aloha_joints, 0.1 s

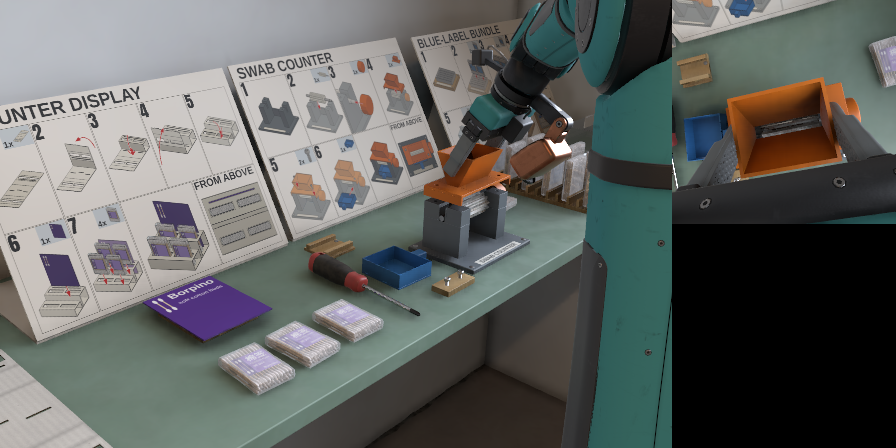R joints 46 4 102 28 58 116, 612 -438 143, 49 6 -87, 12 -99 0, 80. Camera -125 416 500, 72 -58 -39, -62 -78 0
[0.798, 0.075, 1.778, 0.487, 1.013, 2.017, 0.73]

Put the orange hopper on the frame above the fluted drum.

[0.798, 0.076, 1.787, 0.490, 1.004, 2.011, 0.64]
